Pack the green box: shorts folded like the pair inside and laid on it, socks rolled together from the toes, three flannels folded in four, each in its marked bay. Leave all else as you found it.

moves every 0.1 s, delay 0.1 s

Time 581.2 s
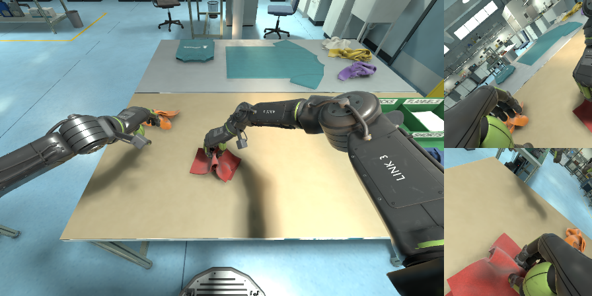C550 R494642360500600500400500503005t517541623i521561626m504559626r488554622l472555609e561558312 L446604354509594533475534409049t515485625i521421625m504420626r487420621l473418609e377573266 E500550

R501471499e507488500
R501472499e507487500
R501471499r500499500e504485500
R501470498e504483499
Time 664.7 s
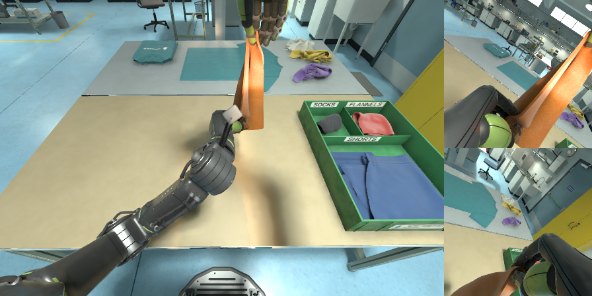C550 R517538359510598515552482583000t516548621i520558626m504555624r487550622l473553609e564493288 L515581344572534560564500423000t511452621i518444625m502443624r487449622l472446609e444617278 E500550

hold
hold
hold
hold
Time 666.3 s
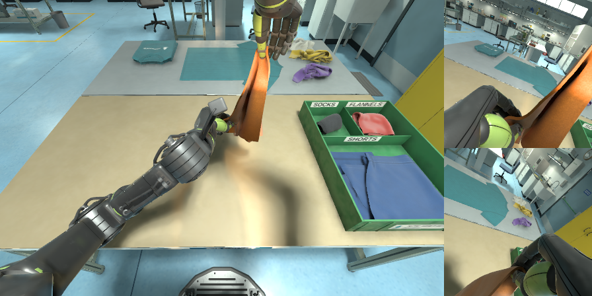C550 R524545356503599513541487590000t516548621i520559626m504554624r487550622l473553609e576495286 L507584342571554546551506414000t511452621i519444625m502443625r487449622l472446609e429610284 E500550

R506512493499495501500 L489501498497506509500
R505512494499494501500 L489501498498506509500
R505513494499494502500 L489501498498506508500
R504514493498495502500e513505499 L489501498497506508500
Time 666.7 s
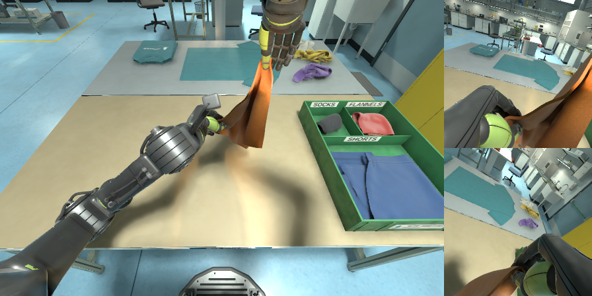C550 R526551354500599511534489593000t516548621i520559626m504554624r487550622l473553609e583498286 L502585342567564538542509410000t511452621i519444625m502443625r487449622l472446609e423606286 E500550

R504514493498495502500 L489501498497505508500
R503514493499495501500 L489501498497505508500
R503515492499495501500 L490501498497506508500
R502515492499495502500 L489501499497506509500
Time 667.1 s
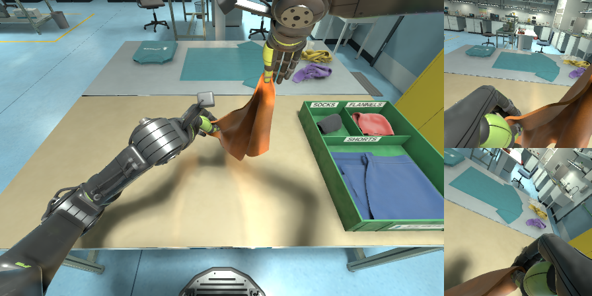C550 R527558351498600509527492596000t516548621i520559626m504554624r487550622l473553609e588501286 L497587341562573530534510406000t511451621i519444625m502443625r487449622l472446609e418603288 E500550

R502516492499495502500 L489502498497506509500
R501516493499495502500 L489501498497506508500
R501516492499495502500 L490501498497506508500
R500517492499494502500 L490501498498506508500
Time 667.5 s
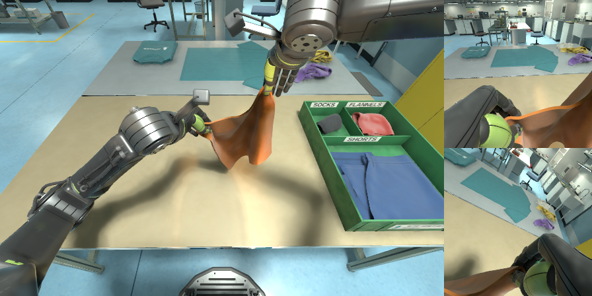C550 R528565349494600507520494598000t516548621i520559626m504554624r487550622l473553609e593505286 L492588340554581521524509403000t511451621i519444625m502443625r487449622l472446609e413599289 E500550

R499518492499494501500e506507501 L490501498498506508500
R499518492499495501500 L489502498497506508500
R498518491499495502500 L489502498497506509500
R498519491499495502500 L490501498497506509500
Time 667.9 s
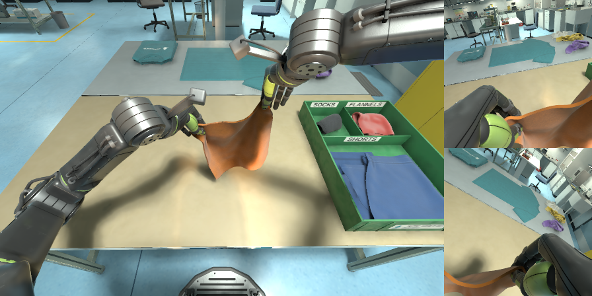C550 R528573346492600505512496599000t516548621i520559626m504554624r487550622l473553609e597508286 L488589340546588514515508401000t511451621i519444625m502443625r487449622l472446609e410595290 E500550

R497519491499495502500 L490502498497506508500e492488503
R496519491499495502500 L490501498497506508500
R496519491499495501500 L490502498497505508500
R494520491499495501500 L490501498498505508500
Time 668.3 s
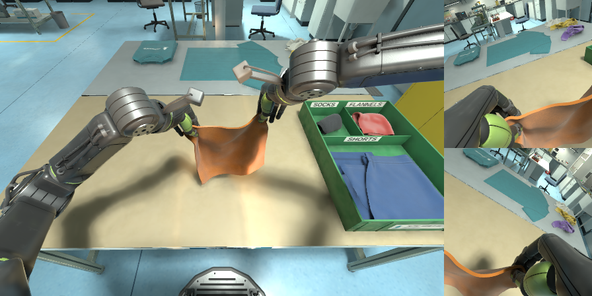C550 R526582342489599503505498600000t516548621i520559626m504554624r487550622l473553609e599512287 L483591339535593506505505400000t511451621i519444625m502442625r487449622l472446609e406590291 E500550

R493520491499495502500e499509506 L490502497498506508500
R493521491499495502500e499509506 L490502498497506509500
R493519491499495501500 L491501498497506508500
R495511494499496501500 L494500498498504505500
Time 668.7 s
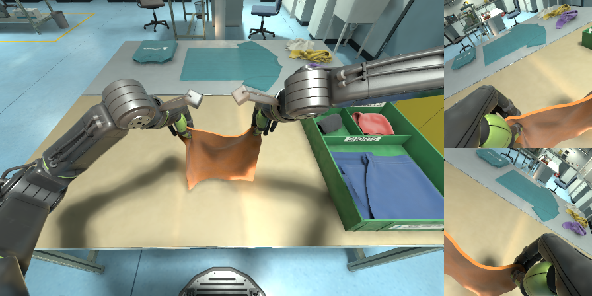C550 R523591339487599500497499600000t516548621i520559626m504554624r487550622l473553609e599516290 L478592338524597500497501400000t511451620i519443625m502442625r487449622l472446609e404587292 E500550

R499503497
hold
hold
hold
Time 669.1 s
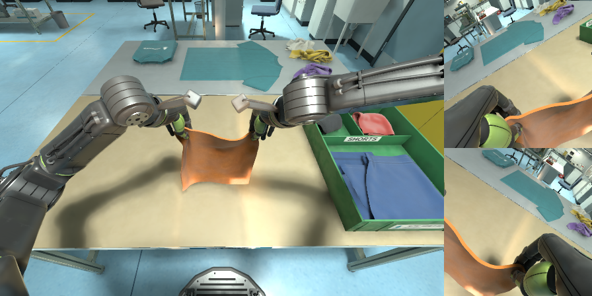C550 R522593338486599499495500600000t516548621i520559626m504554624r487550622l473553609e599518291 L477592338521598499494500400000t511451620i519443625m502442625r487449622l472446609e403585292 E500550

hold
R499499500
L501499499
hold
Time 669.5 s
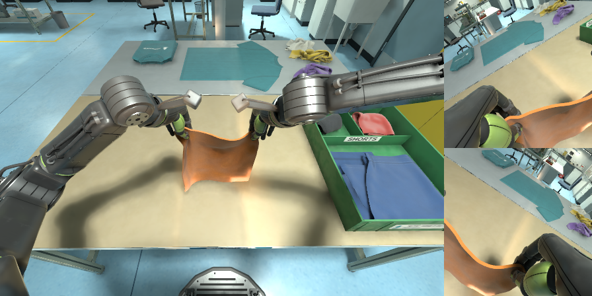C550 R522593338486599499495500600000t516548621i520559626m504554624r487550622l473553609e599518291 L477592338521598499494500400000t511451620i519443625m502442625r487449622l472446609e404585292 E500550

R500499499
hold
hold
hold
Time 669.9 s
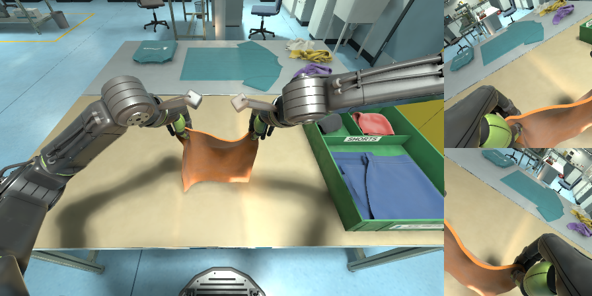C550 R522593338486599499495500600000t516548621i520559626m504554624r487550622l473553609e599518291 L477592338521598499495500400000t511451620i519443625m502442625r487449622l472446609e404585292 E500550

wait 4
L500499499
hold
hold
R501500500500500498500 L499503500500500504500
R501501501500500496500 L498506500501500507500
R502501501501500495500 L498508500501500508500
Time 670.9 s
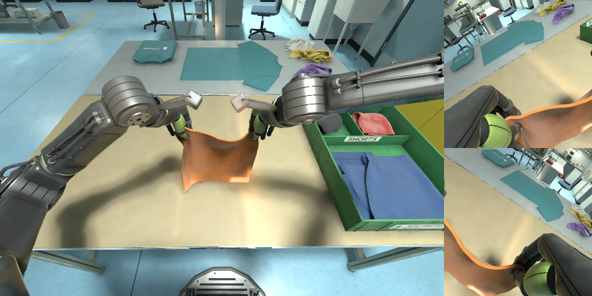C550 R522593338487599499495500600000t516548621i520559626m504554624r487550622l473553609e599518291 L477593338519598499495500400000t511451620i519443625m502442625r487449622l472446609e404585292 E500550

R502501501501500495500 L498508501500500508500
R501504503499500497500 L499508504499500505500
R500508507498500499500 L500509507499500502500
R500510509498500500500 L500510509498500501500
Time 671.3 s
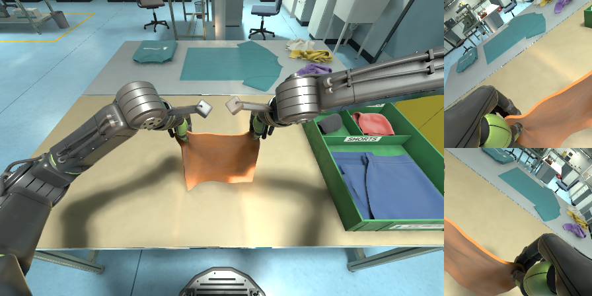C550 R523594339493600499495500600000t516548621i520559626m504554624r487550622l473553609e596517293 L476597340509600499495499400000t511451620i519443625m502442625r487449622l472446609e406585294 E500550

R500510510498500500500 L500510510498500500500
R501509511498500500500 L500509511498500500500
R500509513498500500500e494505507 L500509513498500500500
R500509514498500500500e492504507 L500508514498500501500
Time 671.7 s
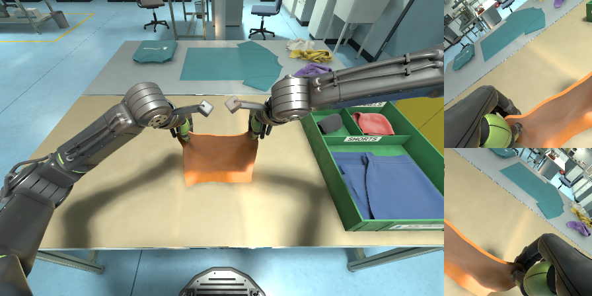C550 R523599344493600496495504600000t516548621i520559626m504554624r487550622l473553609e594520296 L476601344509600496495496400000t511451620i519443625m502442625r487449622l472446609e407586294 E500550

R500508515498500500500 L499509515498500500500
R500509515498500500500 L499509515498500500500
R500508515498500500500 L500508514498500500500
R500509514498500500500 L500508513498500501500
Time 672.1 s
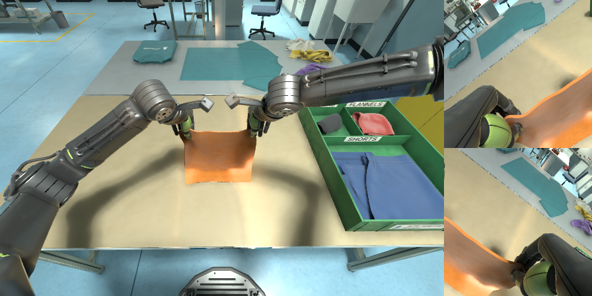C550 R523603351494599492495508600000t516548621i520559626m504554624r487550622l473553609e591523298 L476606351509599492495492400000t511451620i519443625m502442625r487449622l472446609e409586295 E500550

R501509514498500500500 L500509513498500501500
R500510514498500500500 L500510513498500500500
R500510514498500500500 L500510513498500500500
R500510513498500500500 L500510513498500500500
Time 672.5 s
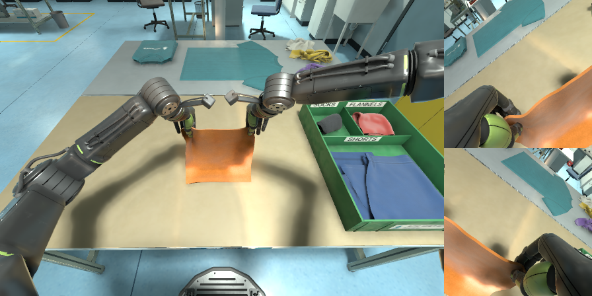C550 R523607356494599489495511599000t516548621i520559626m504554624r487550622l473553609e588527301 L476609356508599489495489401000t511451620i519443625m502442625r487449622l472446609e412587296 E500550

R500509514498500500500 L500509513498500500500
R500510514e490509507 L500509512498500500500
R500510514499500500500e489509507 L499509512498500501500
R500510514498500500500e489511507 L499510513498500501500
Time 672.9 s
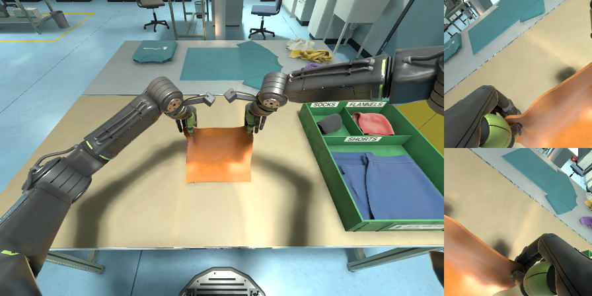C550 R523612363494599485495514599000t516548621i520559626m504554624r487550622l473553609e585531304 L476614362508599485495486401000t511451620i519443625m502442625r487449622l472446609e415587297 E500550

R501510514498500500500 L500510513
R500511514 L500510513499500500500
R500512514499500500500 L500511512
R500512514 L500512512499500500500
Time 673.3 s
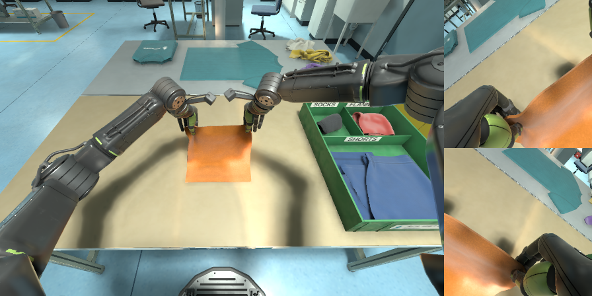C550 R523618370494598482495517598000t516548621i520559626m504554624r487550622l473553609e581536307 L476619369508598482495482402000t511451620i519443625m502442625r487449622l472446609e419586299 E500550

R500512513499500500500 L499512512
R501512513 L500511513
R500513514 L500512513500500500500
R500513514500500500500 L500512512499500501500
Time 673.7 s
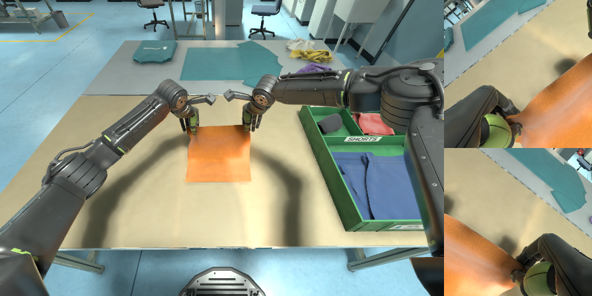C550 R523624376494598480495519598000t516548621i520559626m504554624r487550622l473553609e577542309 L476625375508598481494481402000t511451620i519443625m502442625r487449622l472446609e423587301 E500550

R500513513499500500500 L499512512
R501512514 L500511512500500500500
R500512514 L499511512
R500512513500500500500 L500510512500500500500
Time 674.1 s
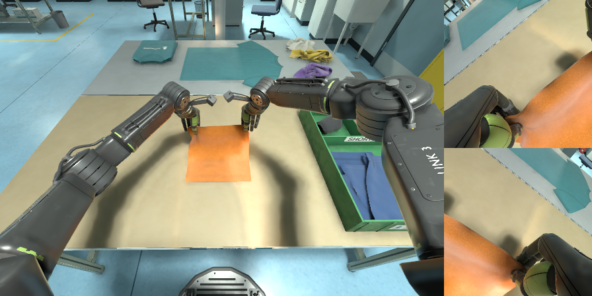C550 R523630383494598479495521598000t516548621i520559626m504554624r487550622l473553609e571550311 L476631381508598479494480402000t511451621i519443625m502442625r487449622l472446609e428586302 E500550

R500511512 L499510512
R500510512 L500510511
R500510512 L500510510
R500511512 L500509511
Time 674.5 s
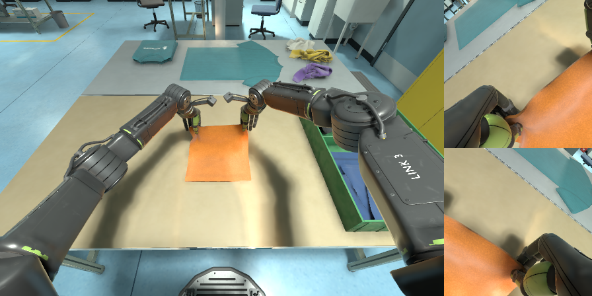C550 R523635389494597478495521598000t516548621i520559626m504554624r487550622l473553609e563558312 L476636386508597479494479402000t511451621i519443625m502442625r487449622l472446609e434584304 E500550

R500510510 L500509510
R500506505 L500505505
hold
hold
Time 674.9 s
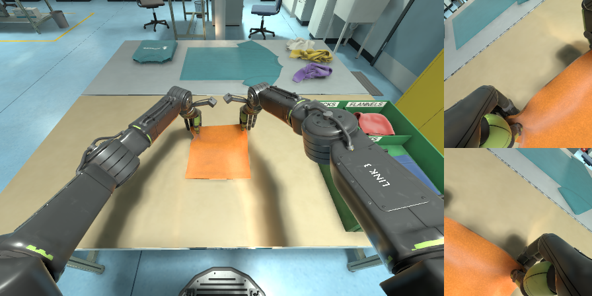C550 R523640394494597478495521598000t516548621i520559626m504554624r487550622l473553609e552566311 L476640391508597479494479402000t511451621i519443625m502442625r487449622l472446609e441582306 E500550

hold
L500499498
hold
hold
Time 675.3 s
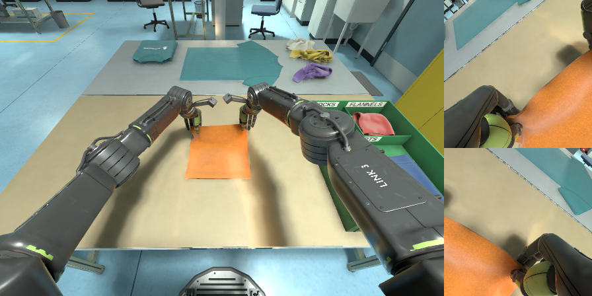C550 R523640394494598479495521598000t516548621i520559626m504554624r487550622l473553609e552566311 L476640391508598479494480402000t511451621i519443625m502442625r487449622l472446609e441582306 E500550

hold
R501494494505500499500 L499495494503500500500
R501492487508500499500 L499493489507500500500
R502491483509500500500 L499492486509500500500e471513489
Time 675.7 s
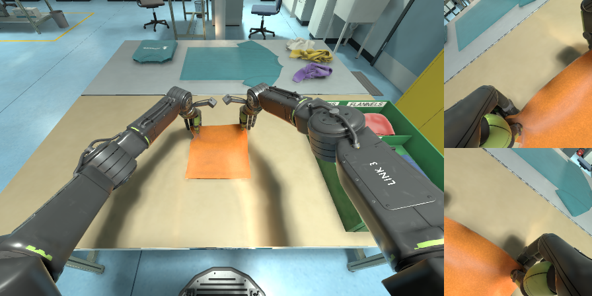C550 R523639394495598481495518598000t516548621i520559626m504554624r487550622l473553609e556564311 L476639391508598481495481402000t511451621i519443625m502442625r487449622l472446609e439583305 E500550

R501491482509500501500 L500492486509500500500
R501491484509500501500 L499492487509500499500
R500493484509500501500e520490497 L499494487509500499500
R500495483509500501500e523497494 L499495486510500500500
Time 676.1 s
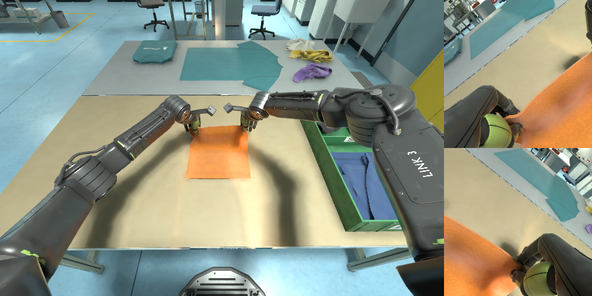C550 R523636388494600497495503600000t516548621i520559626m504554624r487550622l473553609e570553311 L476636386509600496495497400000t511451621i519443625m502442625r487449622l472446609e426589300 E500550

R501497481510500501500 L500496484510500500500
R501497481511500501500 L501497484511500499500
R500498480510500501500 L500499483511500499500
R500498481510499500500 L499499483510500500500
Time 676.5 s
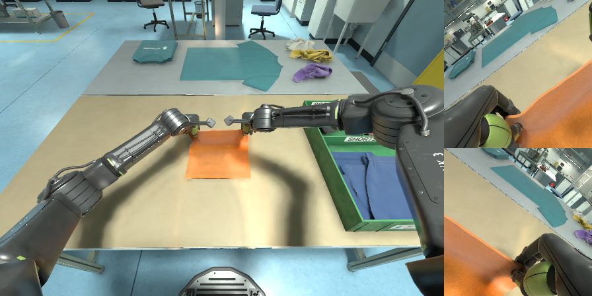C550 R523635382493599510495489599000t516548621i520559626m504554624r487550622l473553609e580552309 L476635381509599510495511401000t511451621i519443625m502442625r487449622l472446609e418595294 E500550

R500499481511499500500 L499498484510500500500
R500502481511500501500 L500501483510501499500
R500505481510500501500l500499500 L500504483510501499500
R500506481510500500500e507516495 L500506483510500500500
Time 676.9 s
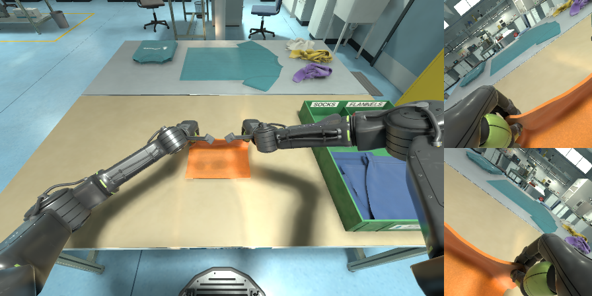C550 R523635374492596528495472596000t516548621i520559626m504554624r487550622l473553609e587557306 L476635374511596527495528404000t511451621i519444625m502442625r487449622l472446609e412600286 E500550

R500507480510500500500e505517495 L500506482510500500500
R500508480510500501500e506517494 L500506482510500500500
R500508480510500501500 L500506483510500499500
R500509482509500500500 L500507484510500499500
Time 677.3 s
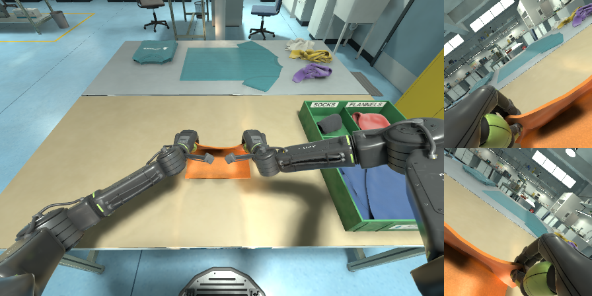C550 R523638367491591540496460591000t516548621i520559626m504554624r487550622l473552609e591564303 L476638368511591539495540408000t511451621i519444625m502442625r487449622l472446609e409606277 E500550

R500509484509500500500 L500508485509500500500e497510482
R500509485508500501500 L500509486508500500500
R500510484507499501500 L501509486507500500500
R500511484508499500500 L501509485507500500500
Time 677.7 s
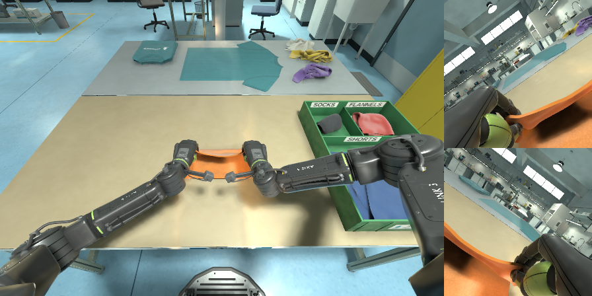C550 R523642360490585552496447585000t517548621i520559626m504554624r487550622l473552609e591572301 L476642362511585552496553415000t511451621i519444625m502442625r487449622l472446609e408611269 E500550

R500511485508500500500 L500509486508501499500
R500510485508500500500e495515497 L500509486508500499500
R500509485507500500500 L500509486507500500500
R500506490505500501500 L501506491505500500500
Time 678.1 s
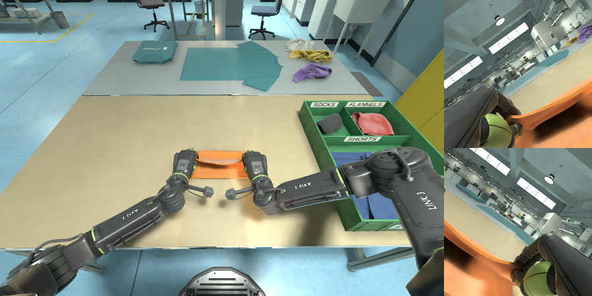C550 R523646354490578562496438578000t517548621i520559626m504553624r487550622l473552609e591579299 L476646356512578561496562422000t511452621i519444625m502442625r487449622l472446609e408616261 E500550

R500502496
R500500499500500500500 L500499499
hold
hold
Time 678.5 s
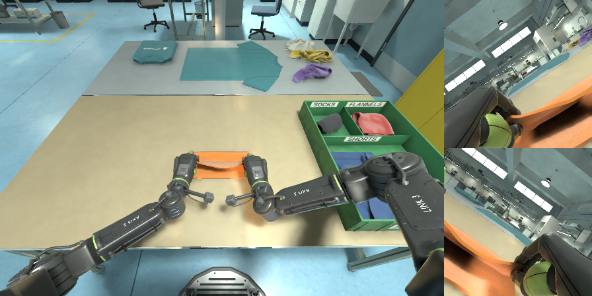C550 R523648353490576564496436577000t517548621i520559626m504553624r487550622l473552609e590582298 L476647355512576563496564424000t511452621i519444625m502442625r487449622l472446609e409617257 E500550

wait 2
R500501497 L500501497
R500503496 L500503496
R500504495 L500504495
R500503495 L500503495
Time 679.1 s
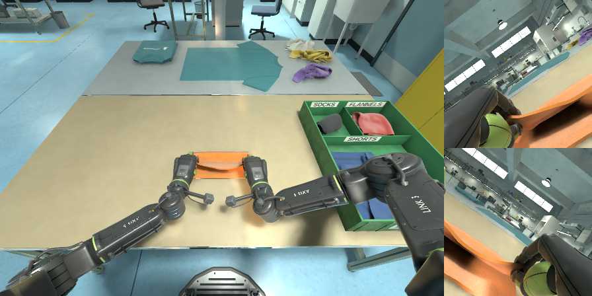C550 R523648352490577564496436577000t517548621i520559626m504553624r487550622l473552609e590583298 L476647355512576563496564423000t511452621i519444625m502442625r487449622l472446609e409618257 E500550

R500502496 L500501496
hold
hold
hold
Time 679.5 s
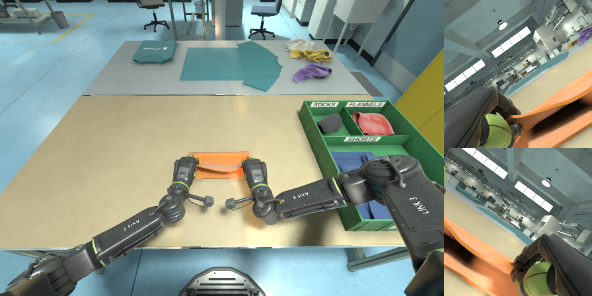C550 R523650351490577564496436577000t517548621i520559626m504553624r487550622l473552609e590584297 L476649353512576563496564423000t511452621i519444625m502442625r487449622l472446609e409618256 E500550

Rt503523487i500478491m501494497l500501500 Lt508477487i501518492m502511495r500499500
Rt501510495i501486495m501498499r500503500l499504500 Lt506490496i502511496m502507498r500497500l500497500
Rt499494501i501495498m500502500r500507500l500505500 Lt504506502i502502499m502502499r500494500l500495500
Rt498488503i501498499m500504501r500507500l500505500 Lt503512503i501499500m501501500r500494500l500494500
Rt497488503m500505501l500505500 Lt503513504i499499500
Rt497489503m500505502 Lt503511503m501501500
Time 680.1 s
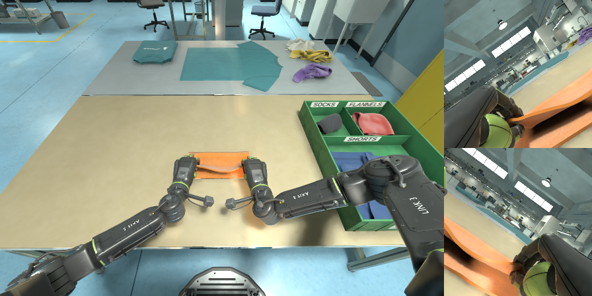C550 R523650351490576564496436577000t517545622i522560626m504553624r487555622l473556609e590584297 L476649353512576563496564423000t513455622i522443625m503441626r488445621l472443609e409618256 E500550

Rt499493501i500503500m500506501r500504500l500506500 Lt502511502i499496500m501497500r500496500l500496500
Rt500497500m500503500l500504500 Lt500504500i499495500m501496500
Lt499500499m501496499
Lt499497499i500497500
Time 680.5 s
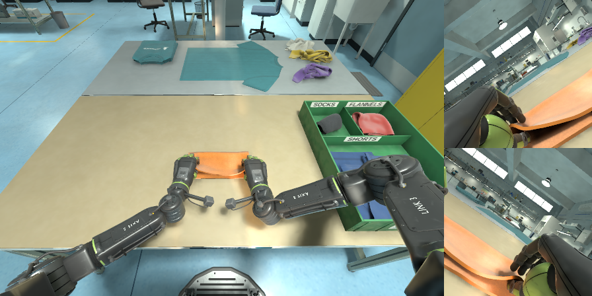C550 R523650351490576564496436577012t514532625i521559625m504561626r487559622l472562609e590584297 L476649353512576563496564423014t516469625i521441625m504440626r488440621l472438609e409618256 E500550

Rt501497500i500504500m500503500r500504500l500504500 Lt500501499i500495499m500496499r500496500l500497500
Lt500502500i500495500
Rt500498500 Lm500497500
Lm500499500
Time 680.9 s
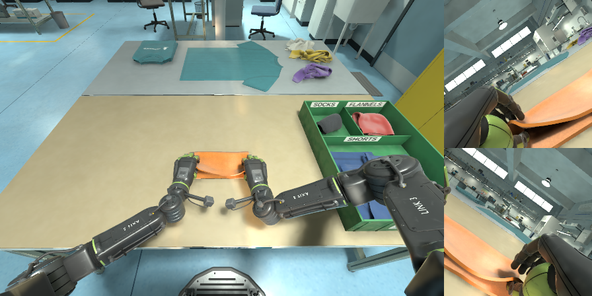C550 R523650351490576564496436577018t515530625i521563625m504563625r487564622l472566609e590584297 L476649353512576563496564423020t515469624i521435625m504434625r487436621l472434609e409618256 E500550

Rt500497500i500503500m500504500r500503500l500503500 Lt500504500i499495500m500497500r500497500l500496500
hold
Rt500497500
Li500499500
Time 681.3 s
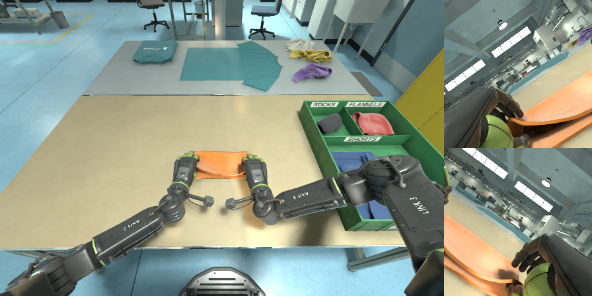C550 R523650351490576564496436577025t515527625i521567625m504568625r487567622l472569609e590584297 L476649353512576563496564423029t515473624i521430625m504430625r487433621l472430609e409618256 E500550

Lm501501500
Li500501500m501502500
Lm501503500
Li500501501
Li500501501m500503500
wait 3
R503499494i500501500 L497499494i499499500
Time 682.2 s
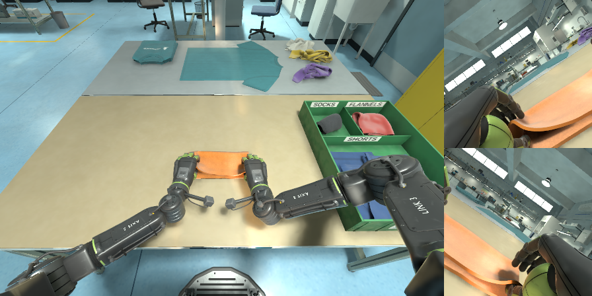C550 R523650351490576564496436577026t515526625i521567625m504568625r487568622l472570609e590584297 L476649353512576563496564423026t515474624i521433626m504432625r487432621l472430609e409618256 E500550

R506498489t500499500r500501500l500501500 L494498489t500501500r500499500
R508498487 L493498487
R508498487 L493498487i500498500m500500499l500499500
R507498488 L493498487
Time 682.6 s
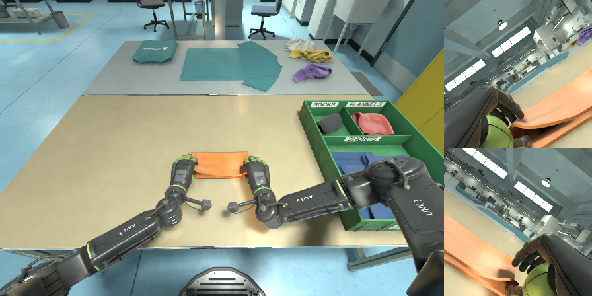C550 R525649348490576564496436577027t515526625i521568625m504568625r487568622l472570609e592584296 L474649350512576563496564423027t515474624i521433626m504432625r487432621l472430609e407617253 E500550

R507498488t500499500i500501500m500501500r500501500l500501500 L492498488t500501500i500498500m500499500r500499500l500499500
R508496488 L490496487e488493493
R509494488t500498500i500502500m500502500r500501500l500502500e513501490 L489494486i500498499m501499500r500499500l500498500
R510493489t500499500i500501500 L489493485r500499500
